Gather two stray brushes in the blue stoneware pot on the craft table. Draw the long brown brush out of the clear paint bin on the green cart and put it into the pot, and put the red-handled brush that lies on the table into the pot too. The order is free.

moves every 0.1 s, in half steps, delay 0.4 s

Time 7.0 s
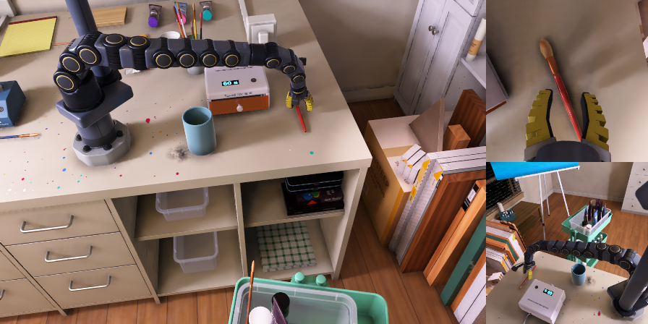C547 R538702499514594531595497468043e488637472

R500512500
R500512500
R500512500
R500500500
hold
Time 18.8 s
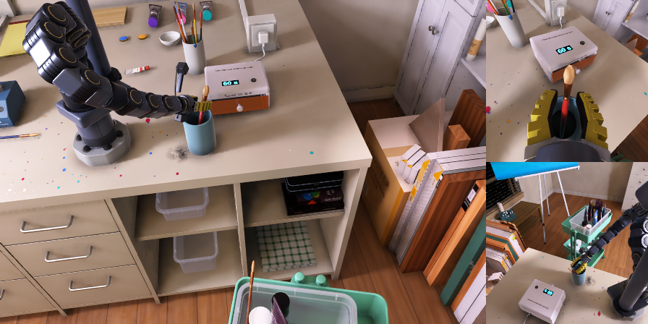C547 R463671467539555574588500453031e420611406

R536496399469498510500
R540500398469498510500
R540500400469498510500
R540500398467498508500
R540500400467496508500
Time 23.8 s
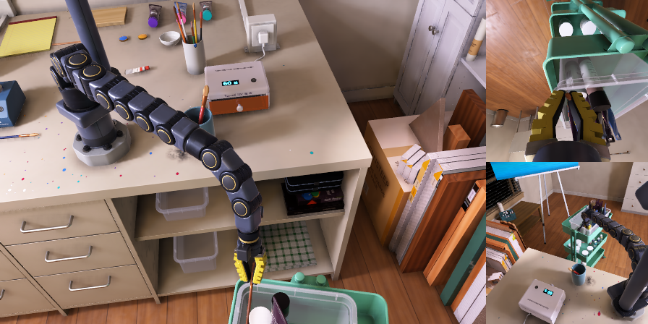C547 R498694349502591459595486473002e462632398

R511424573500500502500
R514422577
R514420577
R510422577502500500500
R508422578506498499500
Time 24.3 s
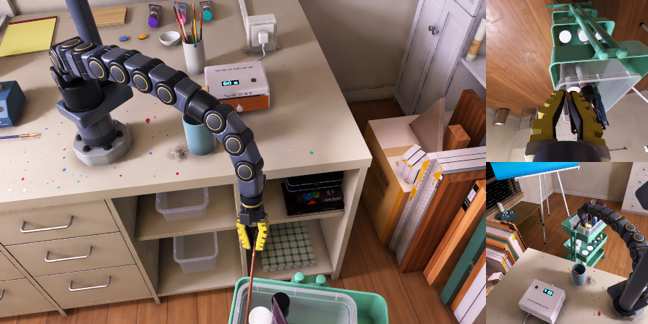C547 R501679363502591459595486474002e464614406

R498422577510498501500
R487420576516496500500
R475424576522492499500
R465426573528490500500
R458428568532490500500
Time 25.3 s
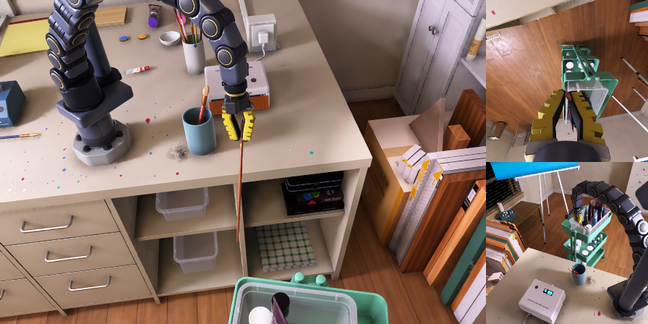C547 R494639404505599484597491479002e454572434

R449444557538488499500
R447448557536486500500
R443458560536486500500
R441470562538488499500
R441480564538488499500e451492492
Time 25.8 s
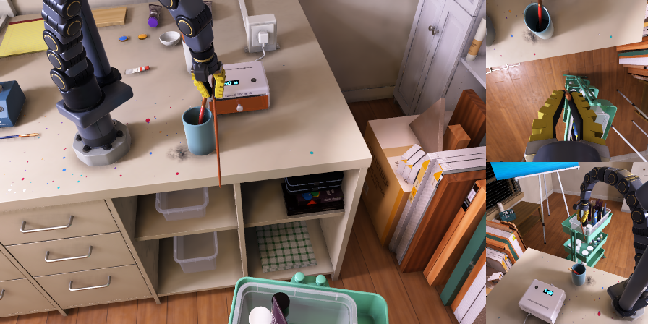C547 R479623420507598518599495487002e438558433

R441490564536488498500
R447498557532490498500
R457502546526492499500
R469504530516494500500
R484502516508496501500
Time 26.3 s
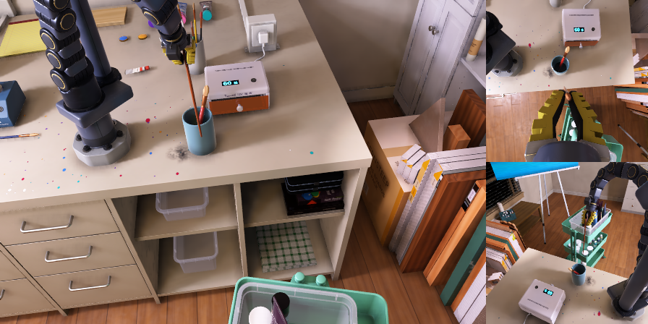C547 R464615437504586550600496497002e423553431

R493500507504498501500
R498500502
hold
hold
R500514500502500500500
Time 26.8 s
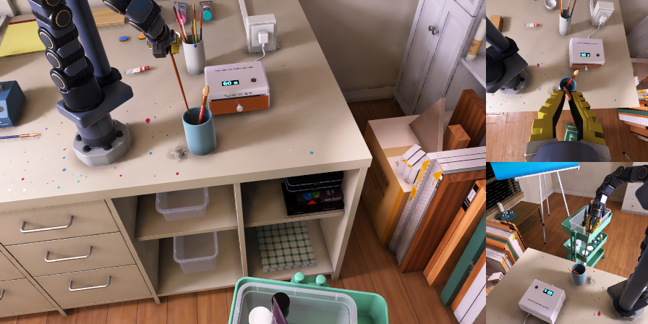C547 R455615446502577564600496502002e415554429

R500530498504500500500
R498550498506500497500
R500568496508500497500
R500578496510500499500
R498582496510500499500
R498582496510500499500
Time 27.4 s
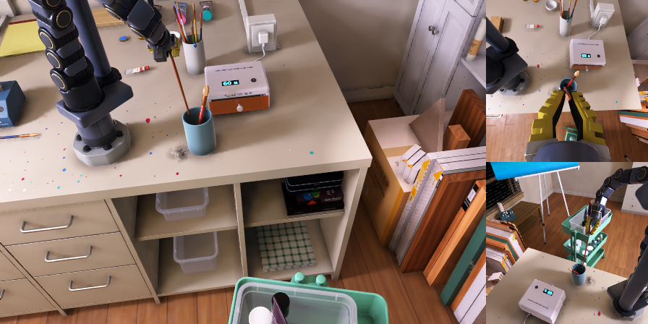C547 R455618446501575566600496502002e416556427

R500578496510502499500
R498560496
R498542498504500498500
R500524500
R500512500502500500523
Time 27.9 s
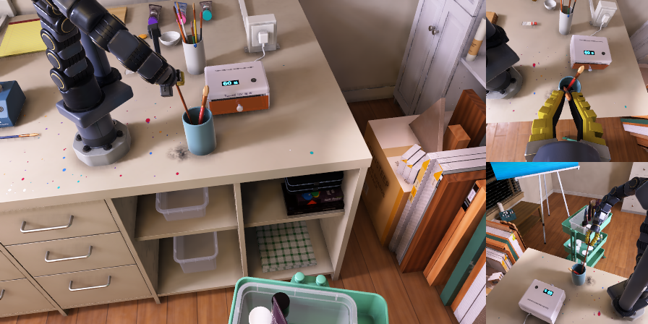C547 R455639445502569572600494502002e421570416

hold
hold
hold
hold
hold
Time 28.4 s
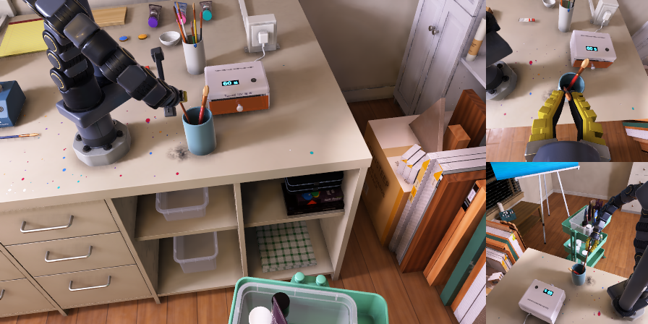C547 R454650445503566575600493502003e424579411

R501490490496500500500
R499478478494500501500
R497462462492500501500
R498446448488500501504
R500430437482500500500
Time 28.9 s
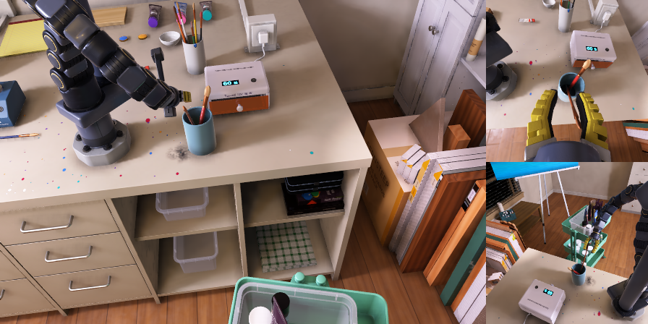C547 R454650445504566575600493502031e423579410

R499422440480500500507
R498428450480500500500
R497440462482500500500
R499458476486500502500
R500476488492500501500
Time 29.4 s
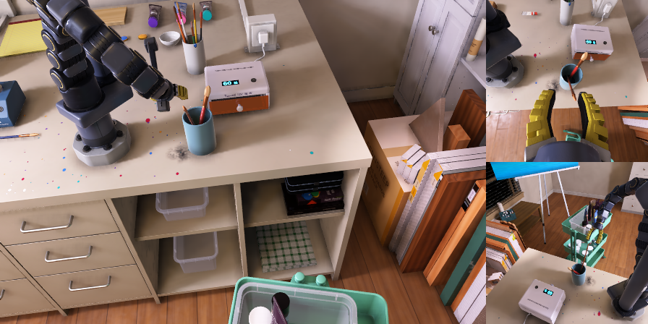C547 R454638434503573568600494502036e420569413

hold
R500498498
hold
hold
hold
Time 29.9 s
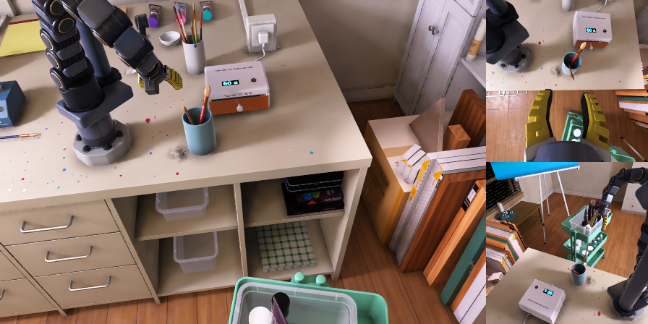C547 R453624424503582557600495503044e417559418

hold
hold
hold
hold
hold
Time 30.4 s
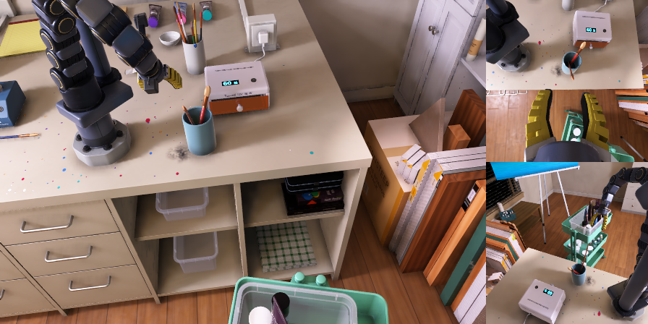C547 R453623424503582557600495503044e417559418

hold
hold
hold
hold
hold
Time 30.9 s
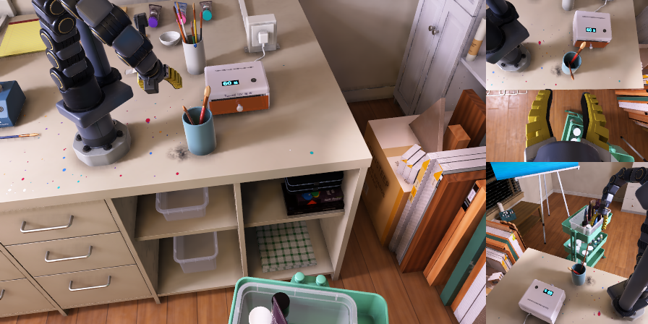C547 R453623424503582557600495503044e417559418

done
